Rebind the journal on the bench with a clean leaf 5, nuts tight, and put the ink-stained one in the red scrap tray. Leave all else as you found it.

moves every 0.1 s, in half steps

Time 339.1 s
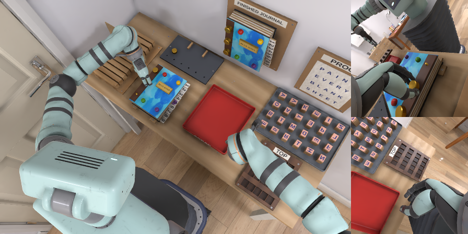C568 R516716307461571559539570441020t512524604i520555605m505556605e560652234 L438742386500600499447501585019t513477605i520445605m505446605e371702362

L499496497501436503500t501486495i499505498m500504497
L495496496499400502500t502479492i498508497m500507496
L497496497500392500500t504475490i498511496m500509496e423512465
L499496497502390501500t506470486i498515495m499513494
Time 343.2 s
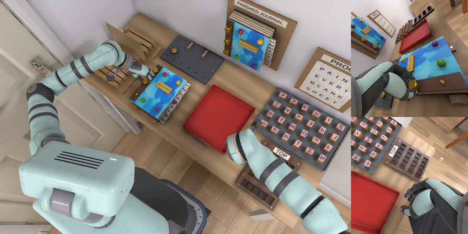C568 R516716307461571559539570441020t512524604i520555605m505556605e560652234 L437741387499600499400499497015t510474604i521446605m504447604e350701354

L501496496503390499500t506482494i498511497m501507497
L501496496501390498500t506485495i498510497m501506498
L501496496501392498500t505486495i498509497m500505498
L501496496500390500500t505487496i498508497m500504498
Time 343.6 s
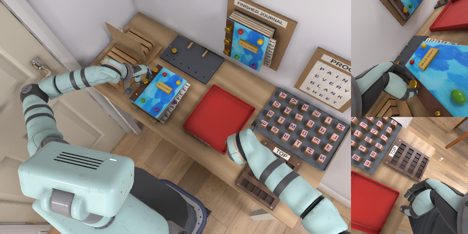C568 R516716307461571559539570441020t512524604i520555605m505556605e560652234 L437742386500600499435499424016t511475604i521446605m505447604e349700353

L503496497502388501500t504489497
L503496497502390501500t504488496i498509497
L503494499502398501500t503489497i498507498m500504499
L503494499504436501500t501496499i499502500m500501500
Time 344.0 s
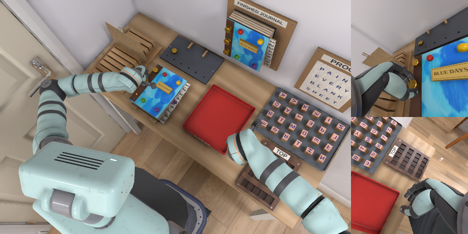C568 R516716307461571559539570441020t512524604i520555605m505556605e559652234 L437742386501600498510498401016t512475604i521446605m505447604e364704360

L503494499504484501500t501500500i500499500m500499500
L501496498500540500500t501501500i501498500m500499500
L499496497500586500500t501501500i501498500m500498500
L498496499500606500500t500502500i500498500m500498500
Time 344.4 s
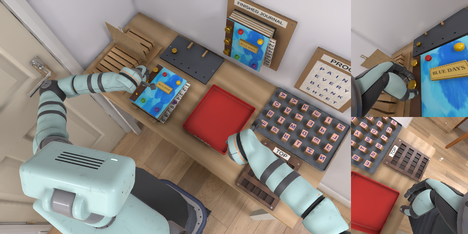C568 R516716307461571559539571441020t512524604i520555605m505556605e559652234 L437741386500600498487499401020t512477604i521443605m505444605e359704358

L498496499501610498500t500503500i500498500m500498500
L500496500501610498500t500502500e446482477
L500496500501608498500
L500496500501608498500
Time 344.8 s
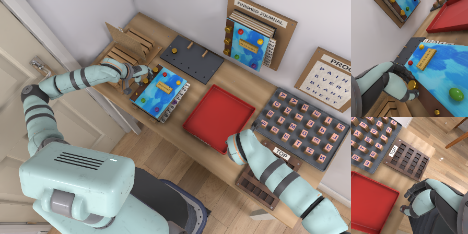C568 R516716307461571559539571441020t512524604i520555605m505556605e560652234 L437741386499600499418498443024t512479604i521442605m505442605e348700353

L500496500501610498500t500501500
L500496500501608498500t501501500i499499500e537518516
L500496500501610498500m500499500
L501496498500610500500
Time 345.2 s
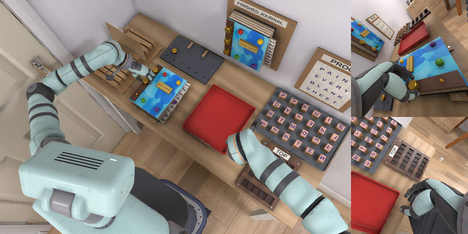C568 R516716307461571559539571441020t512524604i520555605m505556605e560652234 L437741386499600500401499512025t512479604i521441605m505442605e354702356

L501496496500610500500t500499501i500503500m500502501
L501496496500610500500t500496501i500505500m500504501
L499496496501602503500i500505500
L499496497501564503500t500495499i499502499m500502499
